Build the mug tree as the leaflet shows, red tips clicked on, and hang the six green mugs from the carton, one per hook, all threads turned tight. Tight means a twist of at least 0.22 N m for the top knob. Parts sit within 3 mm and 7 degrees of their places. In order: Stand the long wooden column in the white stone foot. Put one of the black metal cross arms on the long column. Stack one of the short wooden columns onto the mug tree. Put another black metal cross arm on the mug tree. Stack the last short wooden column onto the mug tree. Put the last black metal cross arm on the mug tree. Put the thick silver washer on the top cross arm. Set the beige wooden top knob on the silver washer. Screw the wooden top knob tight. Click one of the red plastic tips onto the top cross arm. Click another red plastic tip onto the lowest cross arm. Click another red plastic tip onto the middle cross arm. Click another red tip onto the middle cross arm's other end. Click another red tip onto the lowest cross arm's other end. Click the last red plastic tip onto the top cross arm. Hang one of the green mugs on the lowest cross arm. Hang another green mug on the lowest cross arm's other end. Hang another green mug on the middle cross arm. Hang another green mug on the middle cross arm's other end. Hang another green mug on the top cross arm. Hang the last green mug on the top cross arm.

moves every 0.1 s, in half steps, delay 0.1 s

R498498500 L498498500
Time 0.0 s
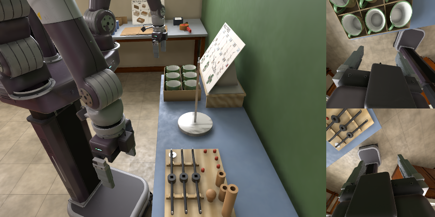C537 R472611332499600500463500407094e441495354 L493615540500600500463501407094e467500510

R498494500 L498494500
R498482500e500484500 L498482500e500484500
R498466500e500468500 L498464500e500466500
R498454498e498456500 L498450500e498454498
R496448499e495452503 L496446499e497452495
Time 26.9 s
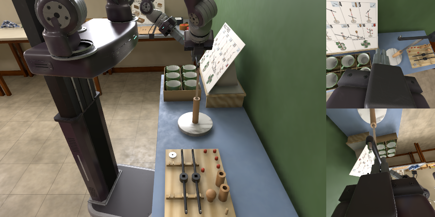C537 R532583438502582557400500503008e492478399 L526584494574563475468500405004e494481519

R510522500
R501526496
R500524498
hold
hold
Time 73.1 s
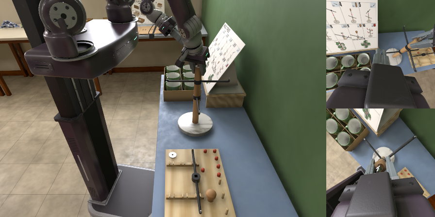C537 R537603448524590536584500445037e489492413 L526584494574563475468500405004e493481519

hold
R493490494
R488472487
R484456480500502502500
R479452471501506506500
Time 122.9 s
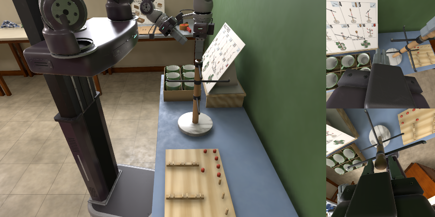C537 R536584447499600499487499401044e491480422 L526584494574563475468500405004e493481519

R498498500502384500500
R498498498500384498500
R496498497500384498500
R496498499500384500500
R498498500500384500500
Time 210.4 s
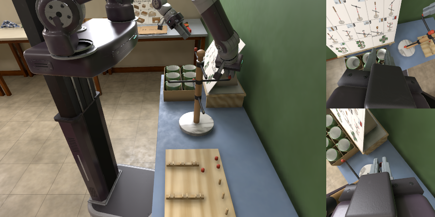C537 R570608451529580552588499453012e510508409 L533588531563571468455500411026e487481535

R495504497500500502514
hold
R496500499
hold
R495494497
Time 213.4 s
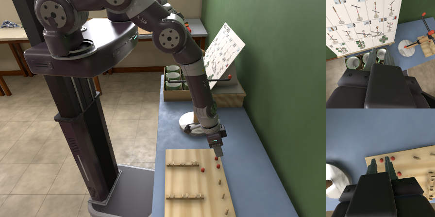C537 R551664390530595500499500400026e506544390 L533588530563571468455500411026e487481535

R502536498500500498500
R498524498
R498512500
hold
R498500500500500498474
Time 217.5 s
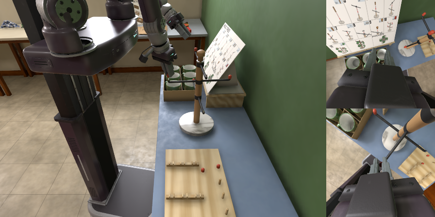C537 R505605450521595523573501431012e474484421 L533588530563571468455500411026e487481535

hold
R502502492
R502506488
R502506490
R501504496
R498504498
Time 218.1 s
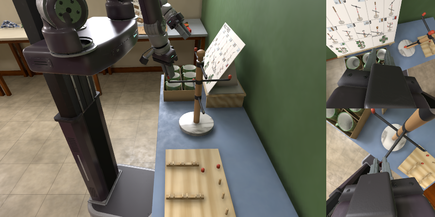C537 R506606449521595523573501431012e475485421 L533588530563571468455500411026e487481535

R498504498
R498504498
R498504498
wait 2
R496504497
R495502497
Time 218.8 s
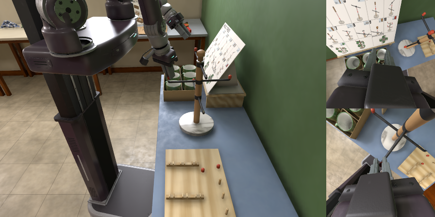C537 R506607449521595523573500431012e475486421 L533588530563571468455500411026e487481535

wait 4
R496502497
hold
hold
hold
R496504497
R496508497
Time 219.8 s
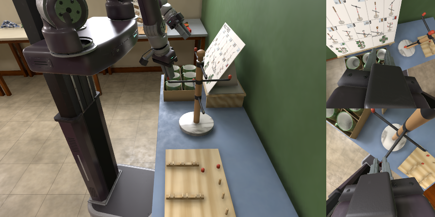C537 R506607449521595523573500431012e474486421 L533588531563571468455500411026e487481535

R496510497
R496510497
R496510497
R496510497
R496510497
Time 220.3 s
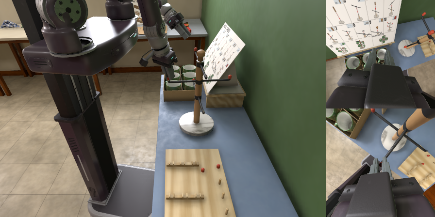C537 R505608449522595523573500431012e474487421 L533588530563571468455500411026e487481535

R496508497
R496508497
R496510497
hold
R496512497
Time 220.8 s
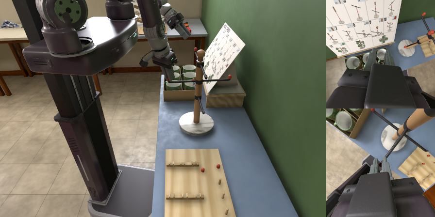C537 R505609449522595523573500431012e475488421 L533588530563571468455500411026e487481535

hold
hold
R496506497
R496500497500500502514
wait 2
R498498498
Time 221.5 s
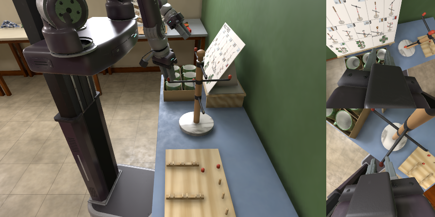C537 R505609449521595523573501431026e475488421 L533589531563571468455500411026e487481535

R499494496
R496478491
R497464483500502498500
R510468463503508496500
R527482440505514497500
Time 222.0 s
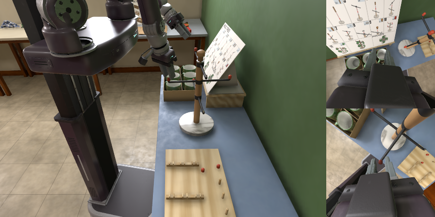C537 R505605447522595523572500431026e474484419 L533588531563571468455500411026e487481535

R544510419507518497500
R558536410507520497500
R563558405505520497500e531528470 Le504500509
R562568407503520496500e551570443
R560572408503520495500e553574442 Le500502502
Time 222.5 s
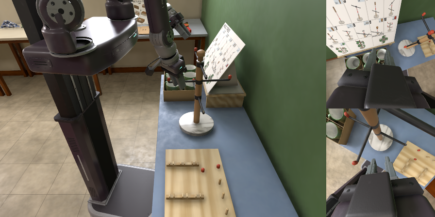C537 R517609428527593525561503421026e483488407 L533588530563571468455500411026e487481535

R560572410504520491500
R560574410502520488500
R560576410502522488500
R559576412502522488500
R561576415501522486500
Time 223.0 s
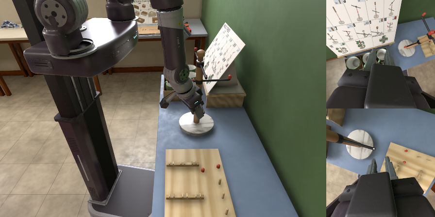C537 R533629405537590523546504412026e496509391 L533588530563571468455500411026e488481535

R560576417501522484500
R558576420500522482500
R550576429499520484500
R539574443501516486500
R522560466500510490500
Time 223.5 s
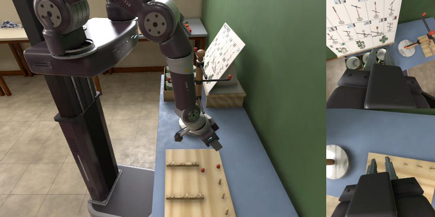C537 R548650385552584517530501405026e500535378 L533588530563571468455500411026e487481535

R507542485499506494500
R501520496
R498506500
hold
hold
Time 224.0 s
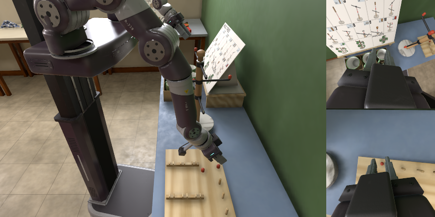C537 R551660381556581515525501403026e499546376 L533588530563571468455500411026e487481535

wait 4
R496500497
hold
R498498498
hold
R500508500
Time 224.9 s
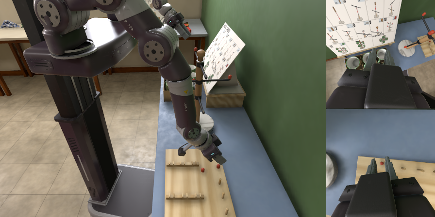C537 R551660381556581515525500403026e499547376 L533588530563571468455500411026e487481535

R502530502500500498500
R504540501
R500538500
R498528500
R496518499
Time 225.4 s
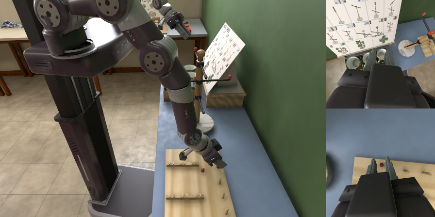C537 R552667381557581515525500403026e498554377 L533589530563571468455500411026e488481535

hold
R498500500
R498500500500502500474
hold
hold
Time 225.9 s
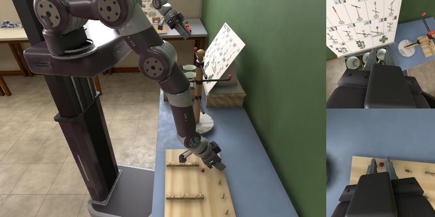C537 R552670381557581515525500403021e497557377 L533588530563571468455500411026e487481535

hold
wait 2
R498474500500498500500
R495448503500494500500
R487426522500478500500
R477414542500462502500
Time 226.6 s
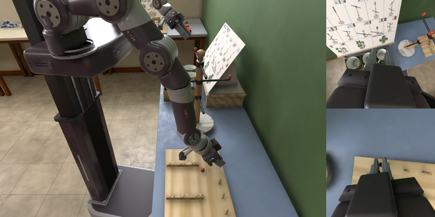C537 R552665381557581515526500403012e498552377 L533589530563571468455500411026e488481535

R470404557502450502500
R464396566504444503500
R459392569504442503500
R459394569504444501500
R461402569504446501500
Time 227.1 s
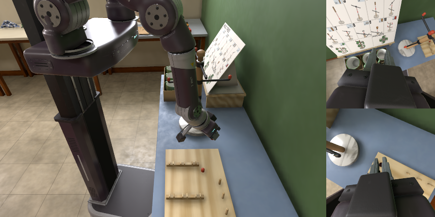C537 R544640395545582536563500422012e501525377 L533589530563571468455500411026e488481536

R466418566502450500500
R479446561502462498500
R492472556502474498500
R505494546502486500500
R509506533500494500500
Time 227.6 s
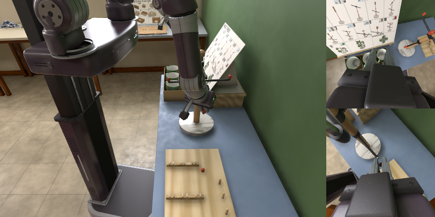C537 R538622412529581551587500451012e502509384 L533589531563571468455500411026e488481535

R507506516
R501500504
hold
hold
hold
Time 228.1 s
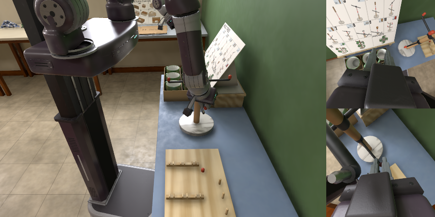C537 R540623417528581552588500453012e503510387 L533589530563571468455500411026e487481535

hold
R496502501
R489506502
R487506501
R494504501
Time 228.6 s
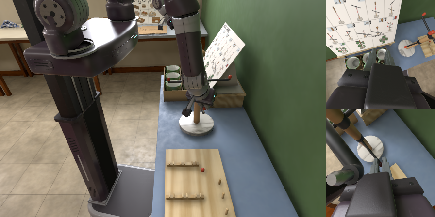C537 R539624417528581552588500453012e503510387 L533589530563571468455500411026e488481535

R496504499
R498504500
R498504500
R498504500
hold
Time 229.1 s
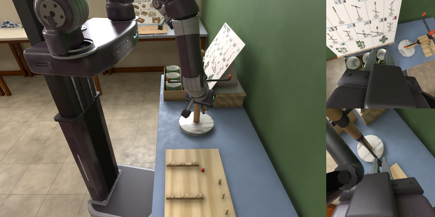C537 R539626417528581552588500453012e503512388 L533588530563571468455500411026e488481535

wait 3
R496502499
hold
R496502499
hold
hold
R496504499
R496508499
R496510499
hold
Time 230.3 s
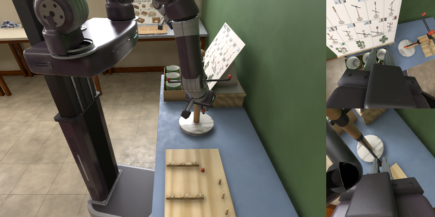C537 R539626417528581552588500453012e503513388 L533588530563571468455500411026e488481535

R498508500
R498510500
hold
R496510499
R496508499
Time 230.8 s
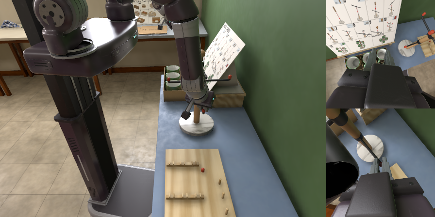C537 R539627417528581552588500453012e504513388 L533588531563571468455500411026e488481535

R496508499
R496508499
R498510500
hold
hold
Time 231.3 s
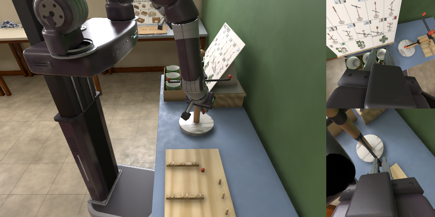C537 R539628417528581552588500453012e504514387 L533588531563571468455500411026e488481535

hold
R496504499
R496500499500500502514
hold
hold
hold
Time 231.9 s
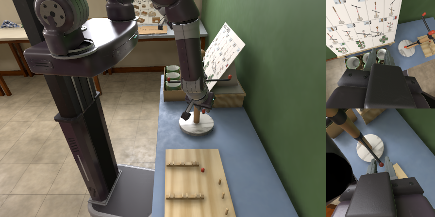C537 R539628418527581552588500453026e504514388 L533589530563571468455500411026e488481535

R496494497
R492480488
R488466477500504500500
R488472469502518502500
R487486463504532503500
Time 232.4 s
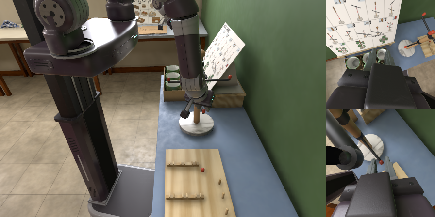C537 R538624415528581552588500452026e502510386 L533589530563571468455500411026e488481535

R490506451505548505500
R494522440505560507500
R497540436500566510500
R499550436498570510500
R499558434496572509500
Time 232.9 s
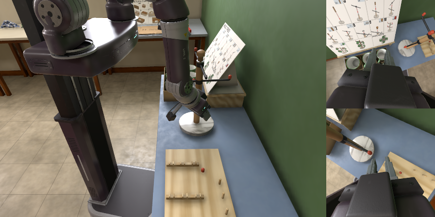C537 R536626404542581540563506422026e498511382 L533588530563571468455500411026e488481535

R499560434494572509500
R499560436494572509500
R497562438494574507500
R494560441494572507500
R493558445494570507500
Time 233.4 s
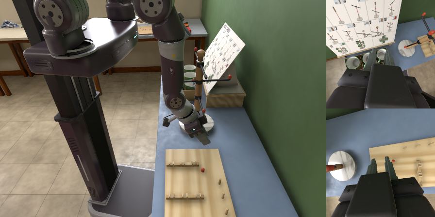C537 R537643385550587503496505400026e497524385 L533588530563571468455500411026e488481535

R493554456495560505500
R492550468495548503500
R494544482498528502500
R495536493498512502500
R498520498
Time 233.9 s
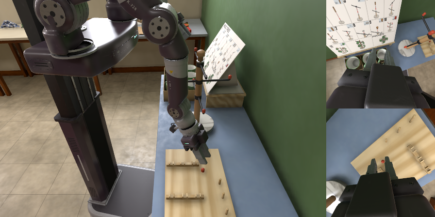C537 R536658375541588478450501413026e500538388 L533589530563571468455500411026e488481535

hold
R498500500
hold
R498504498
R501520496502500498500
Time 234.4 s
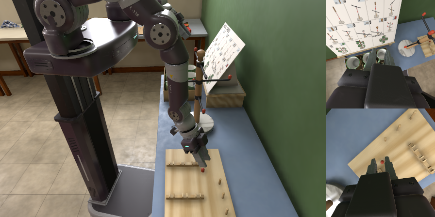C537 R536660375540588476449500414026e500540389 L533589530563571468455500411026e487481535

R501538494
R501542494
R501536496
R500524498
R498512500
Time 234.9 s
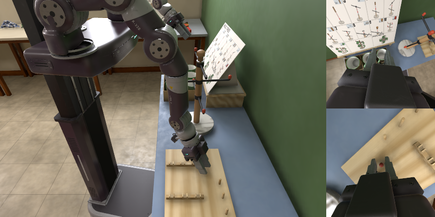C537 R536670374540589477449501414026e499549388 L533589530563571468455500411026e488481535

hold
R498500500500500500474
hold
hold
hold
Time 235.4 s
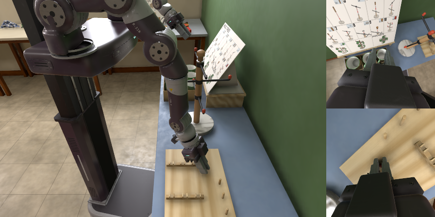C537 R536671374540588477449501414012e499551388 L533589530563571468455500411026e488481535

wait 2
R496472499500498498500
R497442504500494500500
R498412518502478502500
R495390532503462505500
R493376542505456505500
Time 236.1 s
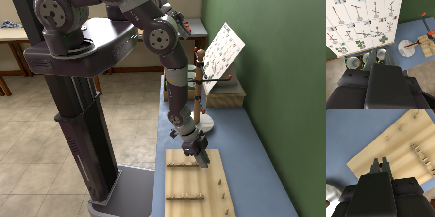C537 R536660376542589480455501410012e500540388 L533589530563571468455500411026e488481535

R493378545507456506500
R492376549507456506500
R492376549505456503500
R492372549504456501500
R491372551504456501500
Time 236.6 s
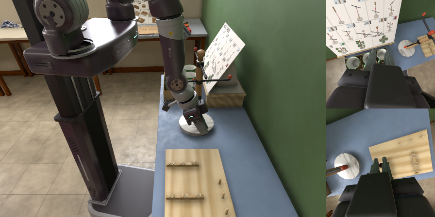C537 R535631387542591499489504401012e494507388 L533589530563571468455500411026e488481536

R489376551502458500500
R489378553500458498500
R494380560499456494500
R501390566497456493500
R513418566497462493500
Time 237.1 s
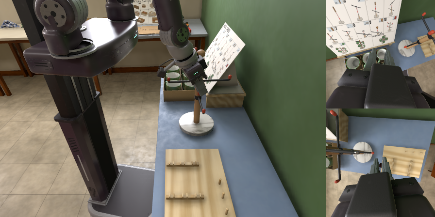C537 R533595403541590517531504405012e484478392 L533589530563571468455500411026e488481535

R524450562499468496500
R529484545501480496500
R527504526
R518506510
hold
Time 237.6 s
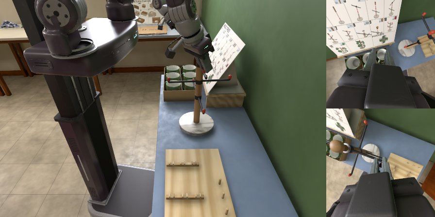C537 R539584417539588525552501415012e485470398 L533589531563571468455500411026e488481535

hold
R496496499500500500500
hold
hold
R498502498
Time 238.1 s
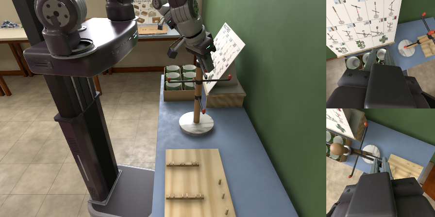C537 R540584417540588525552501415012e486471398 L533588530563571468455500411026e488481535

R499506496
R501512496
R501510496
R498506498
R496504497
